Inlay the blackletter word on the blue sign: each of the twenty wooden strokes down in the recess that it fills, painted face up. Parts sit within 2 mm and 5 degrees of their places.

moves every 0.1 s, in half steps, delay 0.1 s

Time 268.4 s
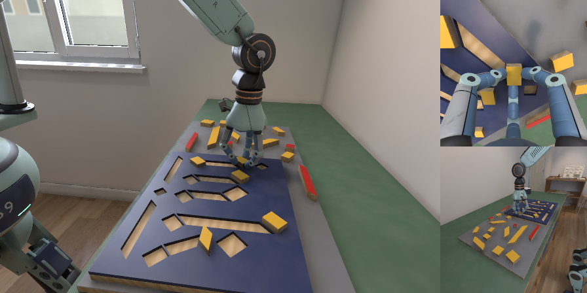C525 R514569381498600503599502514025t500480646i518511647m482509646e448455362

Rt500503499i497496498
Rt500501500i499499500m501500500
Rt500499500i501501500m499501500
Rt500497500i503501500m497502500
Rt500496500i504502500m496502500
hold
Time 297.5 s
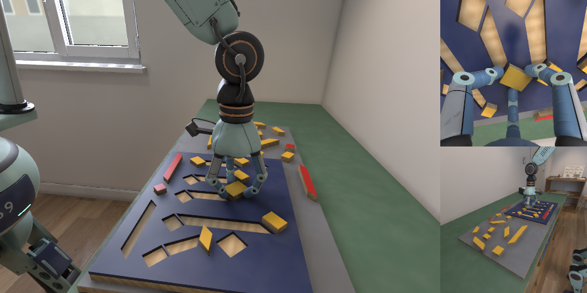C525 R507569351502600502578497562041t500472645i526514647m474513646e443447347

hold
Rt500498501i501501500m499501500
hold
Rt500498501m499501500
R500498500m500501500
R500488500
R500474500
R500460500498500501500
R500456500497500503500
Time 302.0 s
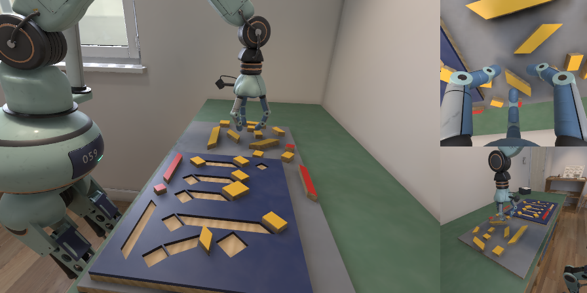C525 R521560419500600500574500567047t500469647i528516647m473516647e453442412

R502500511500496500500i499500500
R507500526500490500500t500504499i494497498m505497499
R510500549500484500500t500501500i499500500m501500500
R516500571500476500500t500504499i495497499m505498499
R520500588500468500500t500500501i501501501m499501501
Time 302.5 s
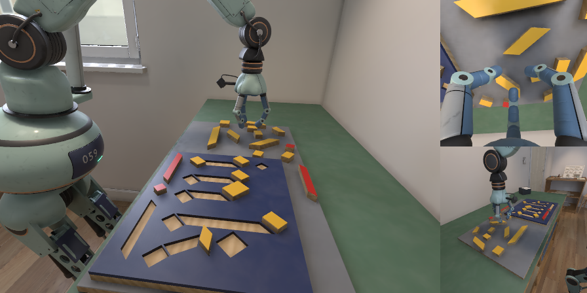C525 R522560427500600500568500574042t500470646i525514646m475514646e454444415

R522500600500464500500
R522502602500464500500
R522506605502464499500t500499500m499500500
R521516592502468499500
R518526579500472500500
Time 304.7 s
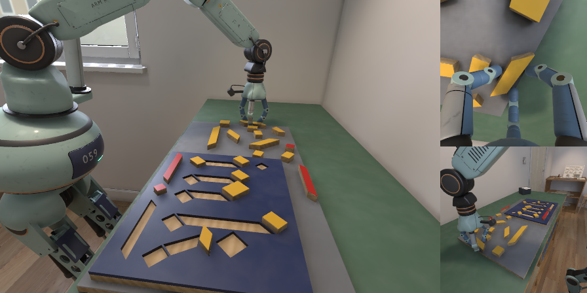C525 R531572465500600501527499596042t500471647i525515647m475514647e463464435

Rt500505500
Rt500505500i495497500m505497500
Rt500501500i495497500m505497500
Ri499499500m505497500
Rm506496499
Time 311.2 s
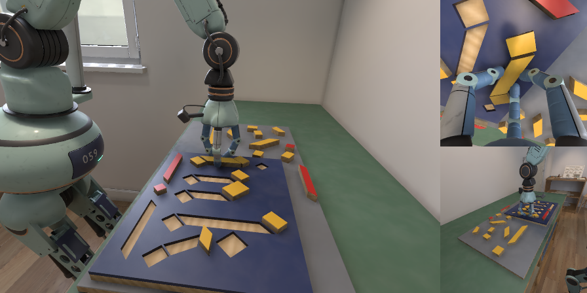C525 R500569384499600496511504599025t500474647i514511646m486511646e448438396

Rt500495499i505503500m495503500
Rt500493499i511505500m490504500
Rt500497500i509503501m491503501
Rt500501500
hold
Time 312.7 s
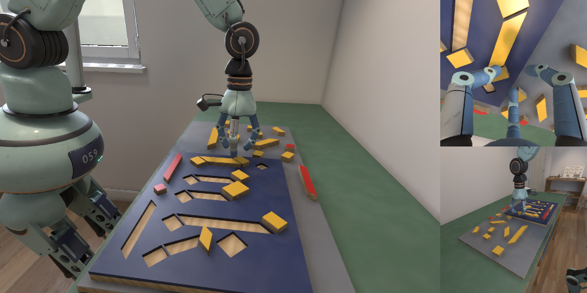C525 R513564391499600497521503598044t500470647i526515646m474515646e450440399

R593502550503520497500
R593500550503520497500
R593500550503520497500
R591502548503520497500
R586508545503518497500
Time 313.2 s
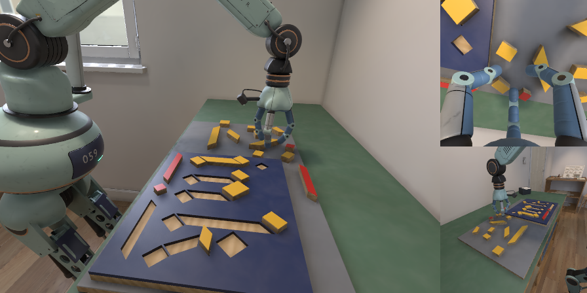C525 R541565406499600499541501591044t500470647i526515646m474515646e465460406

R574514537502516499500
R553516528502512499500
R534514518500508497500
R516508507
R504502502
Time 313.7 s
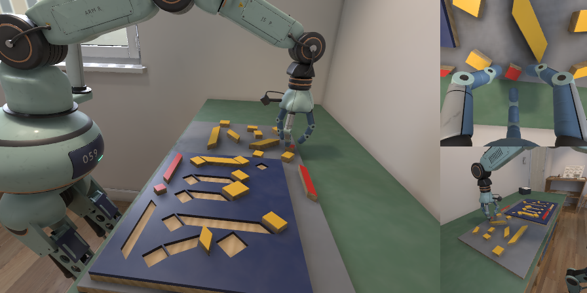C525 R553568413499600500550501586044t500470647i526515646m474515646e472475409

R500500500502500499500
hold
Rt500505499i496498500m504498500
R500504500500496500500t500504499i497498499m503498499
R500508500500494500500t500504499i497499500m502499500
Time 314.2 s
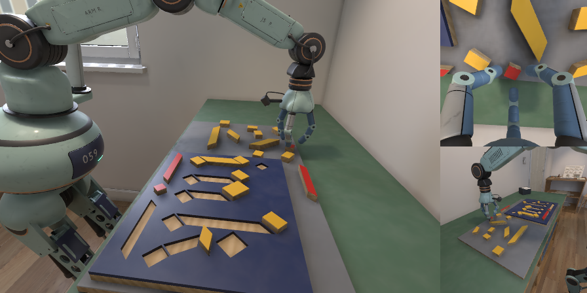C525 R554568413500600500549500587038t500473646i524514646m477514646e472475409

R500510500500494500500t500503499i497499499m503498499
R500510500500494500500t500501501i498499501m501499501
R500512500500494500500t500502499i497498499m503498499
R500514500t500499501i500500501m500500501
R500512500
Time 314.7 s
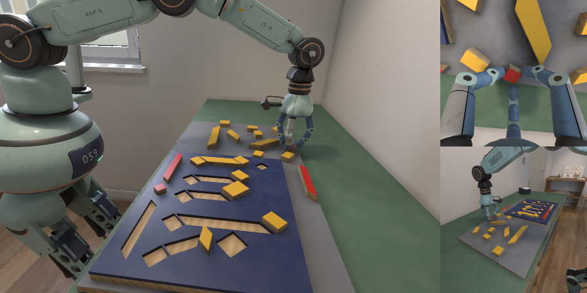C525 R554571413500600500545500589033t500476646i521512646m479512646e473477409

R500508500t500499501
hold
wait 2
Rt500506500i495497500m505497500
hold
Rt500506500i495497500m505497500
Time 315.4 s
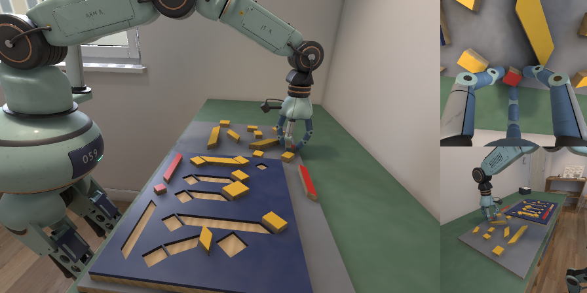C525 R554573413500600500545500589030t500477647i521512647m480512647e473478409

Ri499499500
Rt500504498i495497497m505497497
Ri493496497m506497497
R500494500
R500482500i494498498m506499498
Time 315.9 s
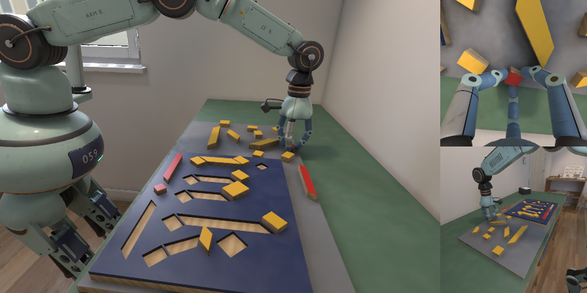C525 R554572413500600500545500589023t500482646i519509647m482509646e473478409

R495470494500502500500i494499498
R484458482501506502500
R470460462501514504500
R455474441501522507500
R443490428499528508500
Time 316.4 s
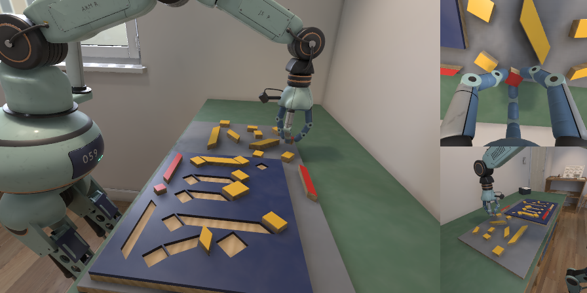C525 R549564407498600501552500586023t500482646i518510647m482509646e469467405

R437498417498530510500m506500498
R435500418498532510500t500501500i494500498
R437500420498530510500
R446504431499526508500
R460510450498520507500
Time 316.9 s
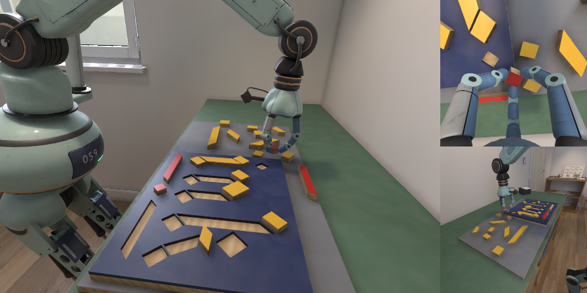C525 R533563387491600501572505570024t500482646i518510647m482510647e463458397

R477516470500512506500
R491516487
R497512497498500501500i493499498
hold
hold
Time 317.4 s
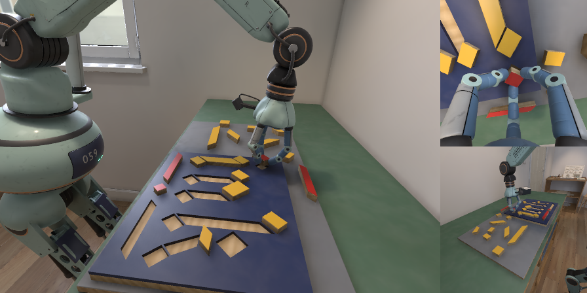C525 R527567379488599502578508562024t500482646i518510647m482510647e463458393

Rt500500499
hold
R500502500503502500500i493499497
R499504498507502499500t500502500i495497498m505498498
R500504497509502498500
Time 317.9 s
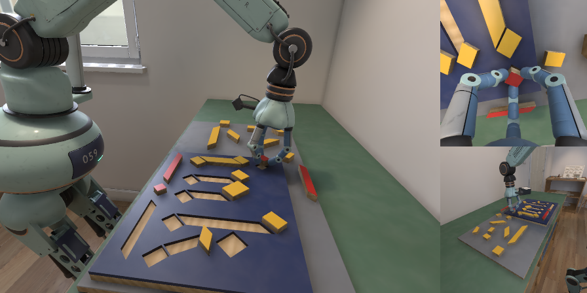C525 R527567380488599503578508562024t500482645i518510647m482510647e463458392

R499504498507502499500
R499504498506502500500i494498498
R500504500
R502504499t500502499
R503504500499500498500i494499498
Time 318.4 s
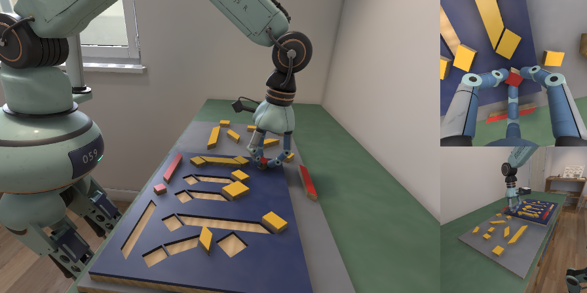C525 R527568379488599508579504561023t500482646i518509647m482509647e463459390

R503504500499500496500
R500504500499498490500
R496504501498500486500
R493504501498500486500
R496504501500500487500
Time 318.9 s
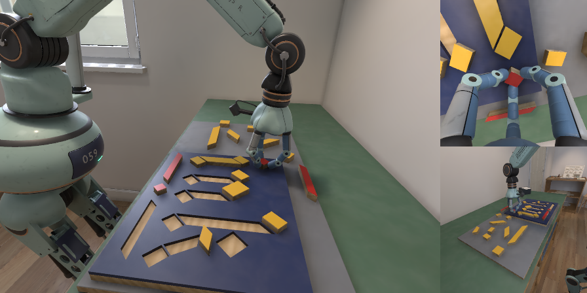C525 R527569379495600507579499561023t500482646i518510647m482509646e461456391

R497502500
Rm506500498
hold
hold
Rt500501500i497499499m503500499
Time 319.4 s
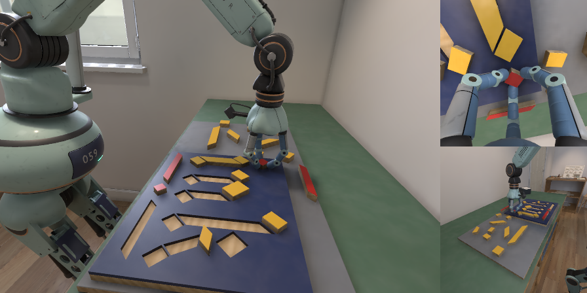C525 R527569379501600507579495561023t500482646i518510647m482509646e459453391

Rt500501500i499500500m500499500
Rt500498500i502501500m498501500
Rt500495500i503502500m496502500
Rt500489500i508505499m492505500
Rt500485500i509506499m489508500
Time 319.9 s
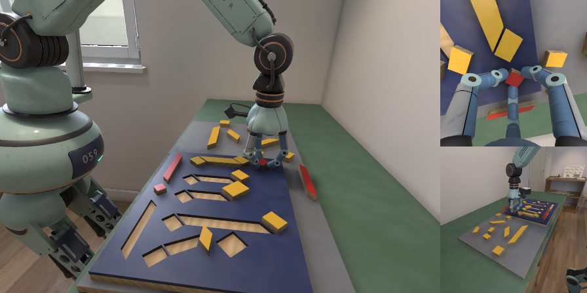C525 R527569379501600507579495561028t500480646i521511647m480510646e459453391

Rt500485501i507504500m489508500
Rt500487501i503502500m491507500
Rm496503500
Rm502499500
Rm504497500
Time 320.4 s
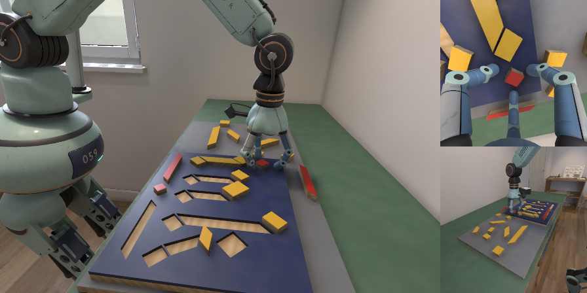C525 R527569379501600507579495561055t500464646i528516646m468519646e459453391

Rt500498501
Rt500499501
Rt500500501
Rt500501501
Rt500502501
Rt500502501
Rt500503500
Rt500503500
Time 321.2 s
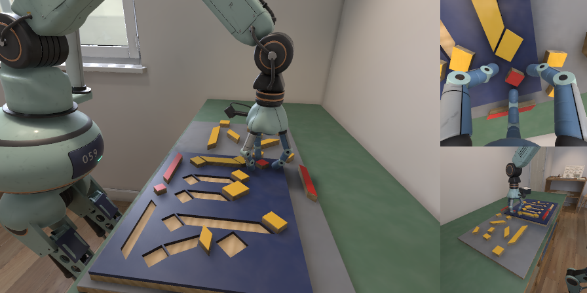C525 R526569379500600507579496561050t500465647i528516646m472516646e459453391

Rt500503500
R501498502t500504500
R501490502
R498482510
R494478524500502500500t500500499
R488480544498504501500t500499499
R483490570497506500500
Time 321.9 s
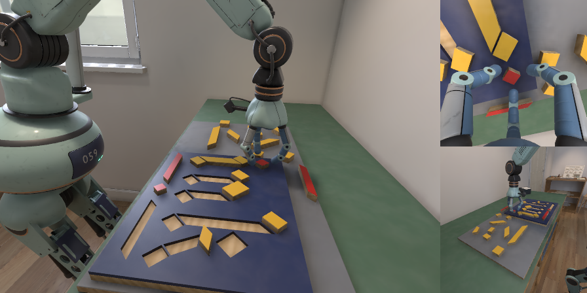C525 R526565383501600507580496560048t500469647i528516646m472516646e457449394

R477498590497508500500t500499500
R474500599498510501500
R474500604498510501500
R472500606498510501500
R472500603500510500500
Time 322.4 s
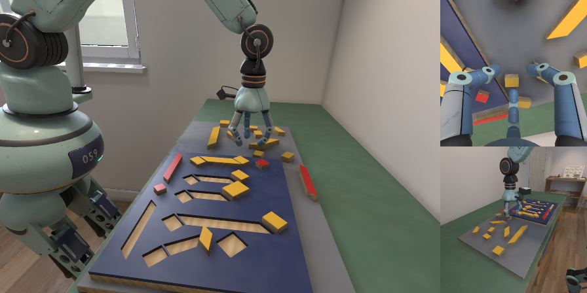C525 R519564408501600504584498554048t500468646i528516646m472516646e454443407

R472500606500510500500
R472500603498510501500
R472498603498510501500
R474498604498510501500
R472500606498510501500
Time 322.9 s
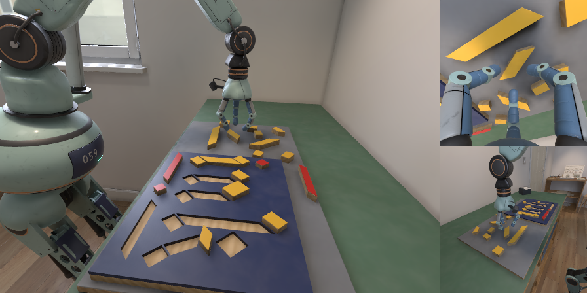C525 R511564437501600502589499545048t500468646i528516646m472516646e450441421

R474504602500510500500
R476510589500508500500
R481516569501506502500
R488516547501504502500
R495510525500502500500
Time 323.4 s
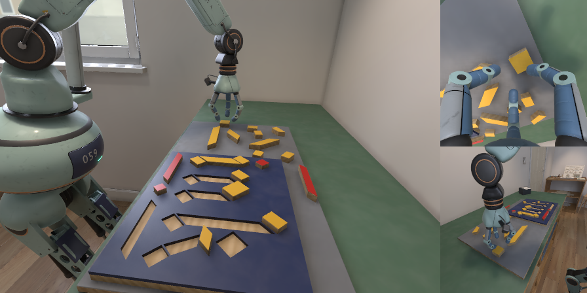C525 R505566460500600500592500538048t500468646i528516646m472516646e449443431

R498506510
hold
hold
hold
hold
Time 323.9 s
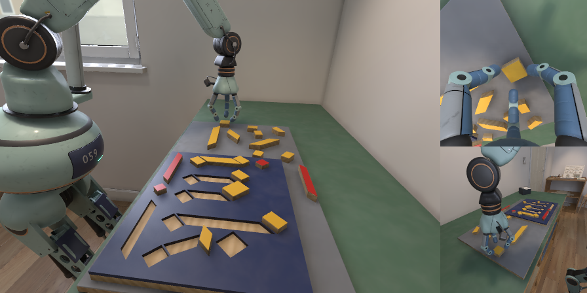C525 R505568463500600500593500537048t500468646i528516646m472516646e450444433

R500508500
R497516500
R497518500
R500516500
R500512500
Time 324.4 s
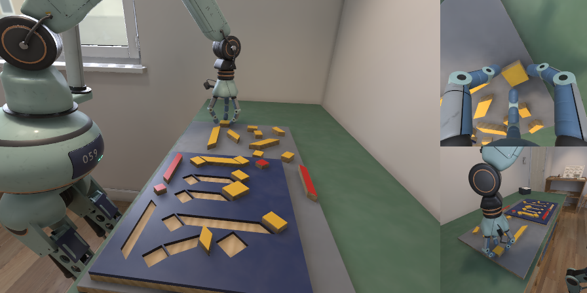C525 R504571463500600500593500537048t500468646i528516646m472516646e451445434

R500508500
hold
R500502500
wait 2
Rt500505500i496498500m504498500
hold
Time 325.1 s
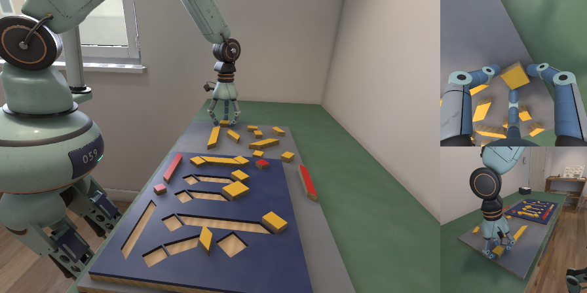C525 R504572463500600500593500537047t500469646i527516646m472516646e452446434

Ri496498500
Rt500505500i496498500m504498500
Rt500501500i499500500m500500501
Rt500503499i496497499m504497499
R500498500t500503498i495497498m505497498
R500488500t500505498i494496498m506496497
R500476497i496498499m506496498
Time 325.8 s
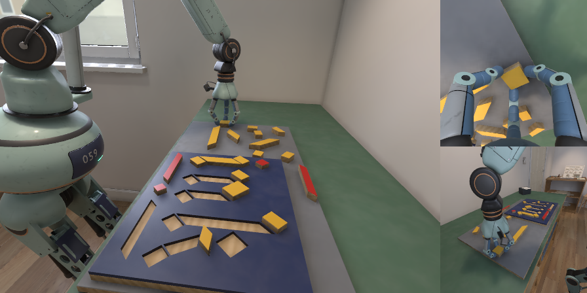C525 R504572463500600500593500537039t500473646i523513646m475515647e452446434

R500462482500498500500m505496498
R500456460501494502500
R501470433501490502500
R501486409500486500500
R501496394500482500500
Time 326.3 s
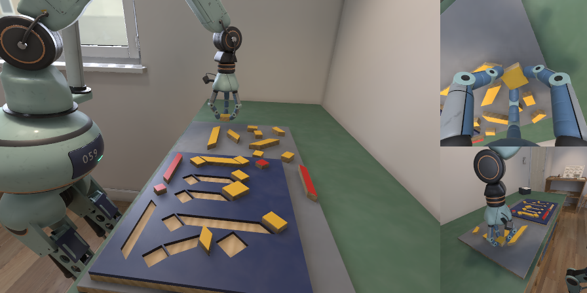C525 R504564454500600501591500541038t500473646i522513646m476515646e448440428

R501500388502482499500
R502500382503482500500m504495499
R501500381500482500500
R502500382500480500500
R500500384500480500500
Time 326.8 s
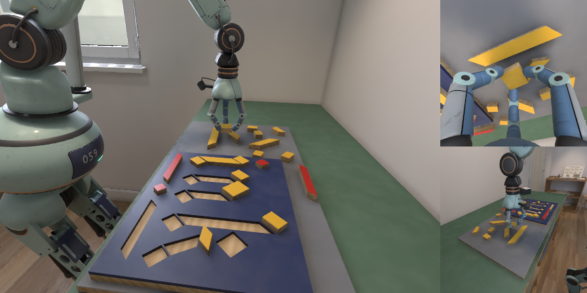C525 R505563423500600503583498556038t500473646i522513646m476514647e447436413

R500500384500482500500
R500500384500482500500
R501500381502482499500
R502500382500482497500
R502500382499480498500
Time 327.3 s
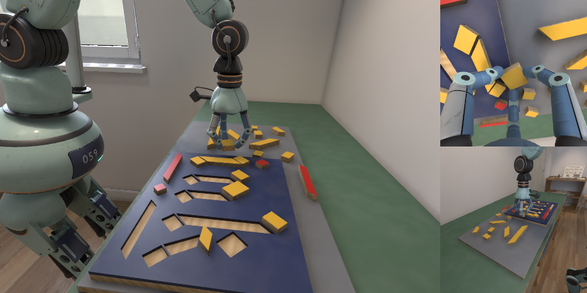C525 R505563391500600505571496570038t500473646i522513646m475514647e447437398

R502500382500480500500
R502500385502482499500
R500502384500482497500
R500502384499482498500
R502500382500482500500
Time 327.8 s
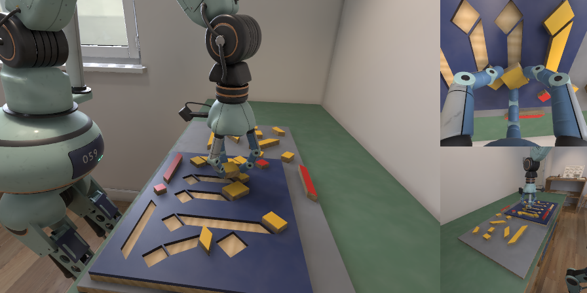C525 R505563359501600507557494582038t500473646i522513646m475514647e447442382

R502500382502482499500
R502502385500482497500t500504499i498499499
R501504397499482498500
R500504411499486498500
R499506438499490498500
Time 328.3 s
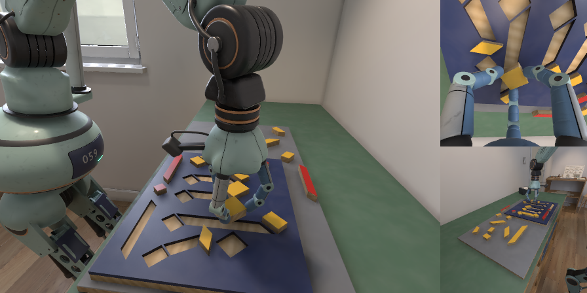C525 R506564325500600509541492591038t500473646i522513646m475514647e448454363

R500506463499494498500i499499500
R500504484
hold
R500500500i499498499m504496498
hold
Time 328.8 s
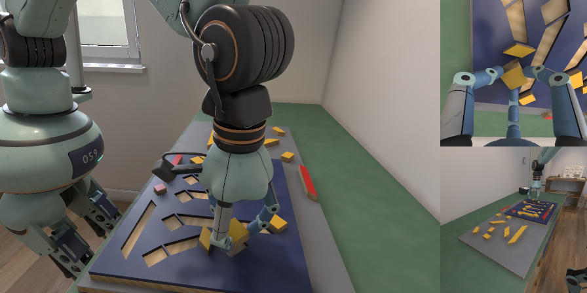C525 R506565318501600508537492592038t500473646i522513647m475514647e448457361

hold
R501502502503498500500
R501504502
R500508500502498499500
R500510500
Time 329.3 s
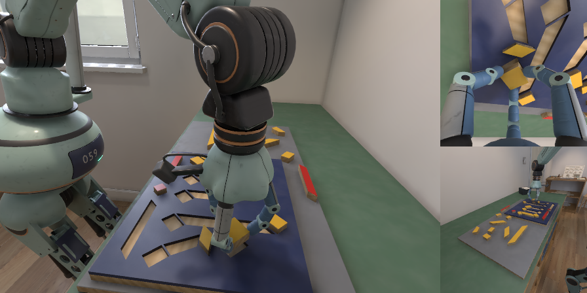C525 R506565318501600510536491593038t500473646i523513646m476514646e449458360

R498510501
R500508500
R500506500
R500506500
R500504497
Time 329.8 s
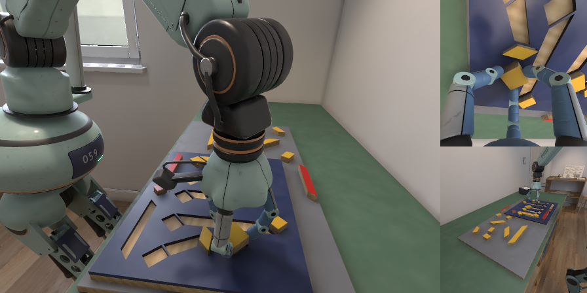C525 R506567318501600510536490593038t500473646i523513646m476514646e449459360

R499502496
R500502497496500501500
R501504502490500501500
R501504504490500501500
R501504507490500501500i498500500
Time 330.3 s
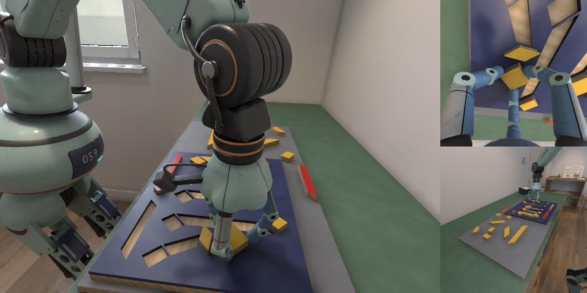C525 R506569318501600505536495593038t500473646i523513646m476514646e449458361

R501504504
hold
hold
Rt500502500i499500500m502498499
Rt500499500i500499500m500499500
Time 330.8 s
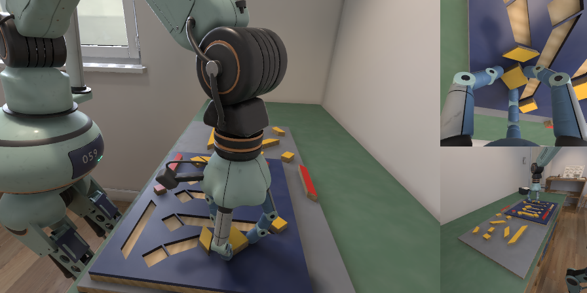C525 R506569318501600502536498593038t500473646i523513646m476514646e450457362

Rt500498500i502501500m498501500
Rt500497500i504502500m497502500
Ri503502500m497502500
Rm499501500
Ri502501500
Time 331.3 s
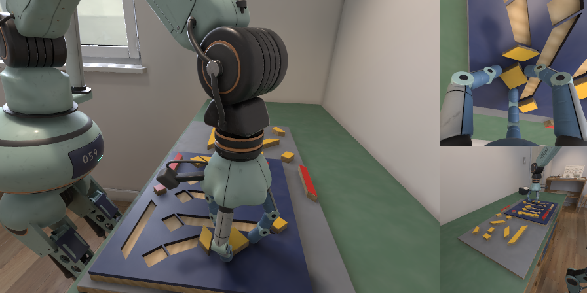C525 R506569318501600502536498593044t500469647i525514647m473515646e450457362

hold
Ri501501500
Rt500499500
R499494498
R500486500
R505482506500504500500
R514482517500512500500
R529486531498524501500
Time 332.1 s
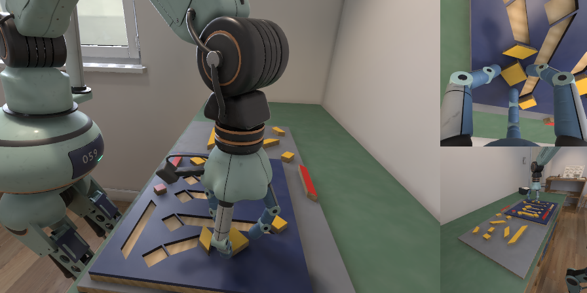C525 R506567319501600502537498593047t500468647i527516647m473516646e449456363

R545492546500536503500
R558498558501546502500
R566502567500554500500
R568502573500556500500
R568500573500556500500
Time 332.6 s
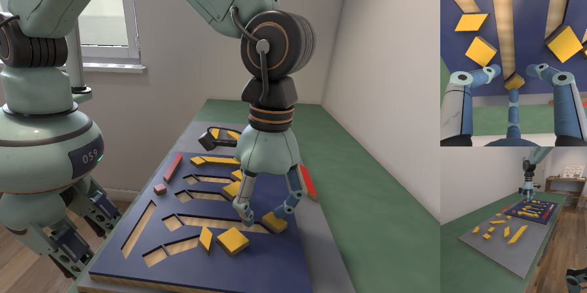C525 R519565332500600501568499573047t500468647i527516647m473516646e455458370

R571500573500558500500
R568500570500556500500
R568500570500556500500
R570500572499558498500
R566504567499554498500
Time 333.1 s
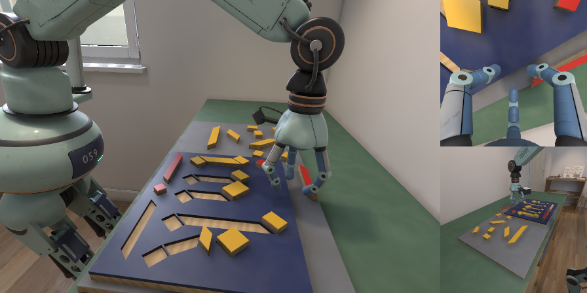C525 R538565352499600501596501529047t500468647i527516647m473516646e464467379

R558510558502548499500
R546516547502538499500
R530516532499524498500
R516510515499514498500
R505504506
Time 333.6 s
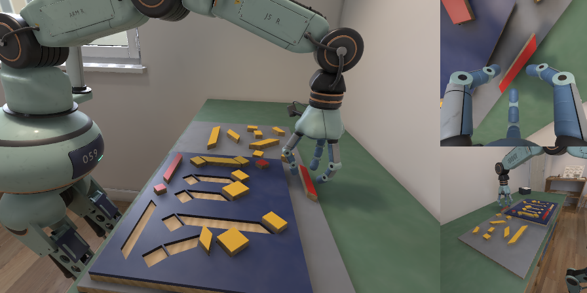C525 R552567366499600500599501489047t500468647i527516647m473516646e471480386

hold
hold
hold
hold
R502500499
hold
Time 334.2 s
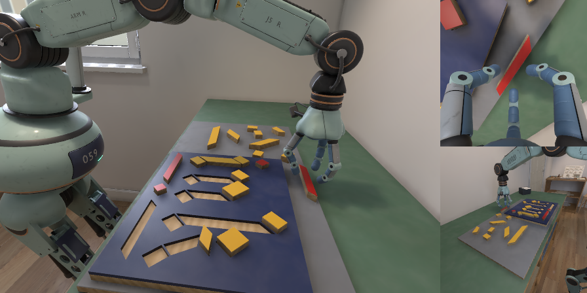C525 R552568367500600500599500487047t500468647i527516647m473516646e471481387

R500500497
hold
hold
hold
R498502501t500506500i496497500m504498500
R498504501
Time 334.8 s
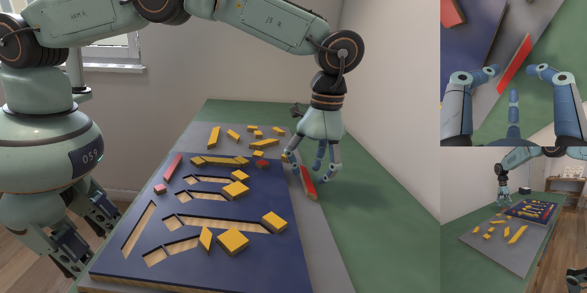C525 R553568366500600500599500487047t500468647i527516647m473516646e471482386

R501506502t500506500i496498500m504498500
R501508502t500502500i499500500m501499500
R498506501t500505498i495497498m505497498
R498506501t500501500i498499500m502499500
R500510500t500504499i496498499m504498499
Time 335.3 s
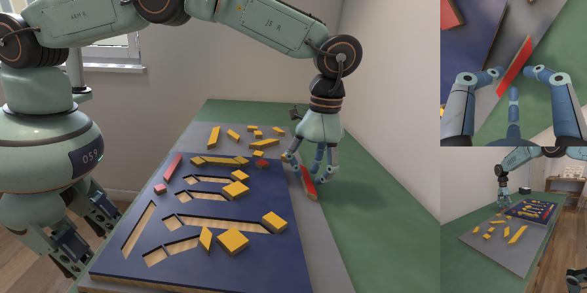C525 R552570367500600500599500487033t500476646i522512646m478513646e471482387

R500514500t500503499i497498499m503498499
R500512500t500499501i500500501m500500501
R500508500t500497501
Rt500497501i502501501
hold
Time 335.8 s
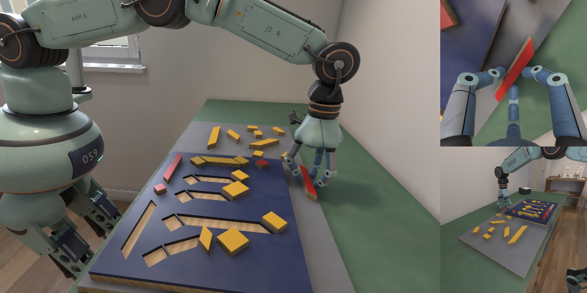C525 R552572367500600500599500487032t500476647i521512647m479512647e472484386

hold
Rt500505500i496498500m505497500
hold
Rt500505500
Rt500505500i496497500m505497500
Rt500501500i496497500m505497500
Ri500499500m505496500
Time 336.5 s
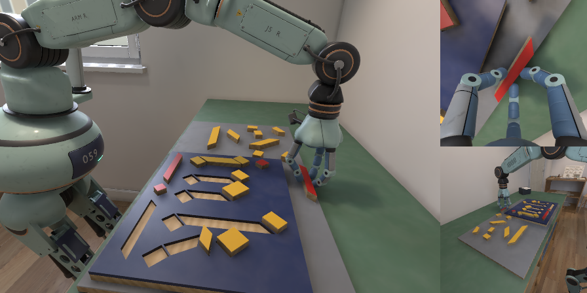C525 R552572367500600500599500487022t500481647i517510647m484510647e472483386

Rt500500499m506496499
Rm506495499
Rt500506498i495497498m505496497
Rt500508498i493496498m504496497
R500494500m502497497
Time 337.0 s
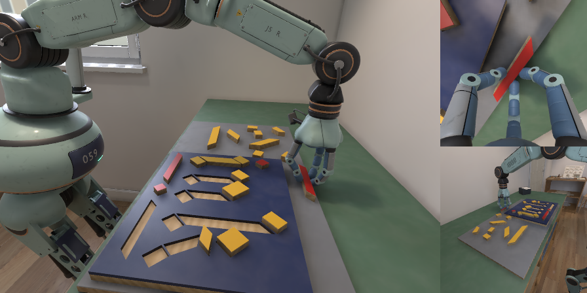C525 R552572367500600500599500487018t500480647i515509646m490508647e472483386

R500482500t500506498i497497499m501496498
R490468495i499496499m501495498
R477456488
R455460478
R433478468502500499500
